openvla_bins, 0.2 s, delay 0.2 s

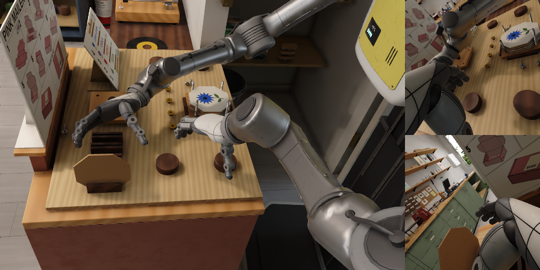R -216 15 852, 10 86 -51, -98 1 -18, 104, tips 7 -26 126, 25 127 126, 7 128 126, -11 128 121. L 13 42 846, -14 69 71, 68 59 -44, 104, tips 7 26 126, 25 -127 125, 7 -128 126, -11 -129 122. Base. Camera 735, 11 -72 -69

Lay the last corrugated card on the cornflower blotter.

129 138 122 124 129 127 255 128 128 128 128 128 128 128 128 128 128 128 128 128 128 128 128 128 128 255 128 128 128 128 128 128 128 128 128 128 128 128 128 128 128
